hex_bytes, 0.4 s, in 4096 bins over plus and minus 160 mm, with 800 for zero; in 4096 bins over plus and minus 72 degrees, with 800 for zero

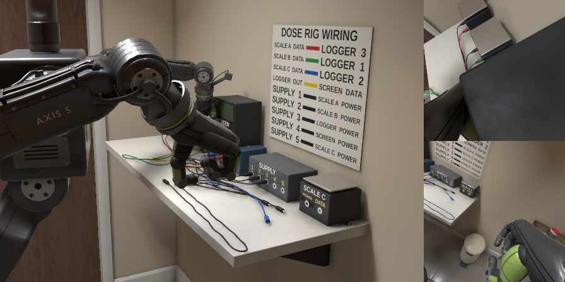R -10 242 665, -5 97 23, 88 -6 46, 10, tips 18 29 106, 17 65 108, 6 43 74, -10 40 66, -21 39 60. L 11 394 1610, 36 89 -29, 44 -43 -79, 2, tips 15 -35 106, 18 -59 109, 7 -45 63, -10 -43 56, -22 -42 51. Base. Camera 504, 0 25 97, 100 -1 0

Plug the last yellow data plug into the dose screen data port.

7F880B804804801801E4E8008008008008008008008008008008008008008008006858A96D6805800842E1981D82E8087FC7C57F47F980986B80382386380982384B800800800
